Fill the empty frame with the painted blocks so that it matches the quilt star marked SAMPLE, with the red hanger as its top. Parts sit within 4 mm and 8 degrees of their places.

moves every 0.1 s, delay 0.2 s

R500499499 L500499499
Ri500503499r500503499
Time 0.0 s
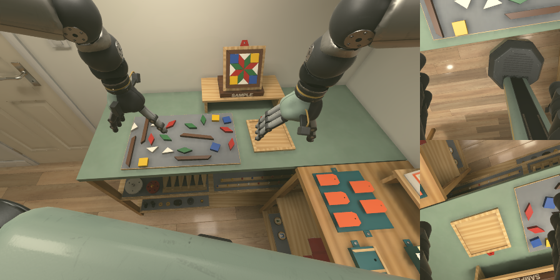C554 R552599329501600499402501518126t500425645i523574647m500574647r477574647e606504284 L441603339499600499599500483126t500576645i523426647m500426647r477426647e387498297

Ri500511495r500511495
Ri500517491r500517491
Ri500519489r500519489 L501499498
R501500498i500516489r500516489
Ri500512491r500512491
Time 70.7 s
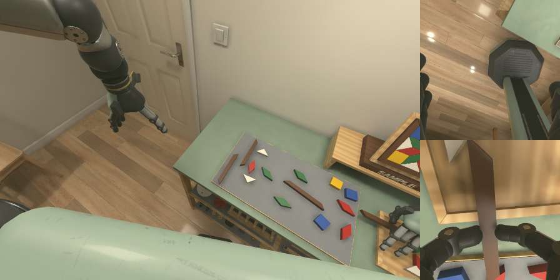C554 R662671278497600498447497416011t500484629i523582642m500512631r477592638e642555223 L441602339499600499599501483126t500576645i523426647m500426647r477426647e387499298

R542500495e500507524
R531499497
R520497499500499499500
R509499497
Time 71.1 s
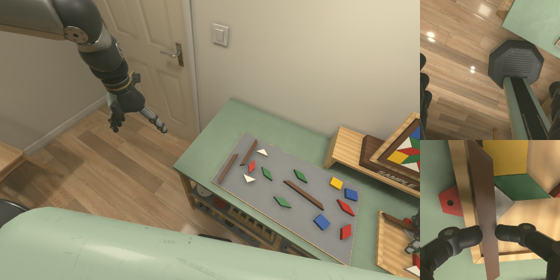C554 R682672276497600497447496416011t500484629i523582642m500512631r477592638e641558231 L441603339499600499599501483126t500576645i523426647m500426647r477426647e387499298

R503499498
hold
hold
hold
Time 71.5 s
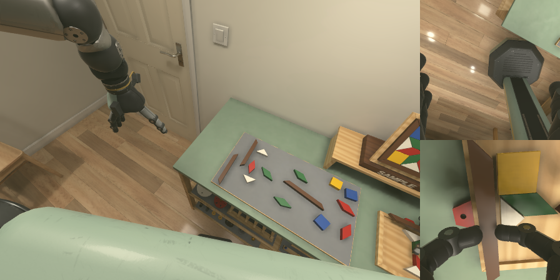C554 R686671275498600497447496415011t500484629i523582642m500512631r477592638e641559234 L441603339499600499599501483126t500576645i523426647m500426647r477426647e387499298

hold
hold
R498498500
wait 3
R500502496502500502500
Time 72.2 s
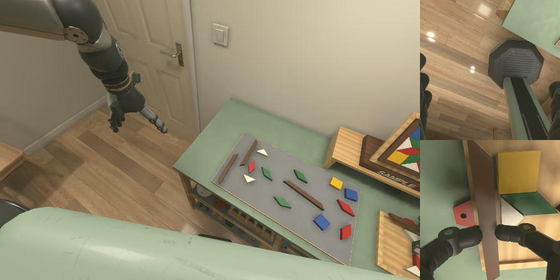C554 R686671275498600497447496415011t500484629i523582642m500512631r477592638e641559234 L441603339499600499599501483126t500576645i523426647m500426647r477426647e387499298

R500505494503501504500
R500506495
R499506498
R499504498
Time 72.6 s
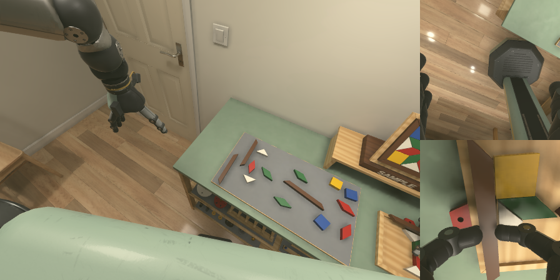C554 R686673274495600499447496415011t500484629i523582642m500512631r477592638e641560234 L441603339499600499599501483126t500576645i523426647m500426647r477426647e387499298

R498502498
R498502499
R498503499
hold
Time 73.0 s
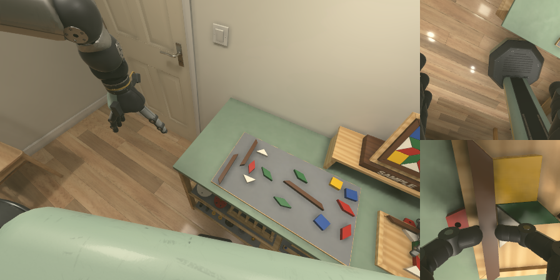C554 R686675274494600499447496415011t500484629i523582642m500512631r477592638e641561235 L441603339499600499599501483126t500576645i523426647m500426647r477426647e387499298

R499501499
hold
hold
hold
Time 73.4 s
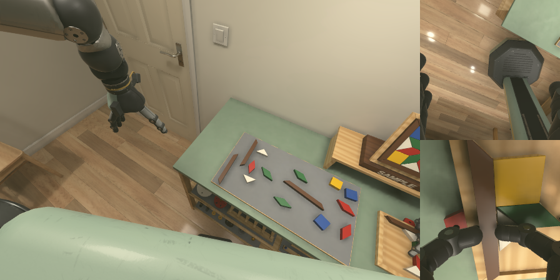C554 R686677274494600499447496415011t500484629i523582642m500512631r477592638e641562236 L441603339499600499599501483126t500576645i523426647m500426647r477426647e387499298

R498498500501499500500
R498498501
R498498501
hold
hold
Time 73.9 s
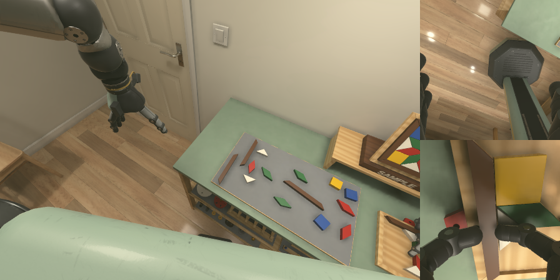C554 R686677274494600500447497415011t500484629i523582642m500512631r477592638e641562235 L441603339499600499599501483126t500576645i523426647m500426647r477426647e387499298

hold
R499500499t500502499m500497498
Rt500499500m500499500
Rm500501500
Rt500499500
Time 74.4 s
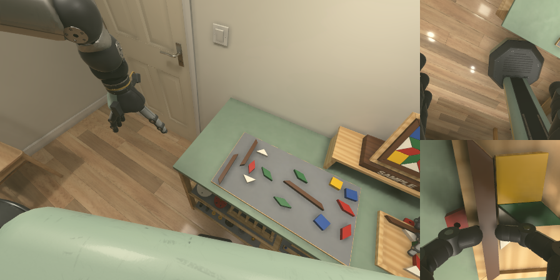C554 R686677274494600500447497415011t500484629i523582642m500513631r477592638e641562235 L441603339499600499599501483126t500576645i523426647m500426647r477426647e387499298

Rt500498500m500502500
R498498499m500503500
R498494499t500495500i500501499m500507500
R498489499500499500500t500492500i500510495m500510500r500506496
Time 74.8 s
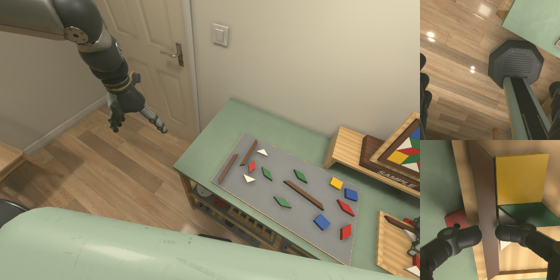C554 R686677274494600500448497415013t500482629i523582642m500513630r477592638e641562236 L441603339499600499599501483126t500576645i523426647m500426647r477426647e387499298

R494486499500496500500t500492501i500514491m500509500r500507495
R489484499500490499500t500495500r500508493
R478485499500481499500t500498500i500510493r500507494
R468488499500472499500i500506496
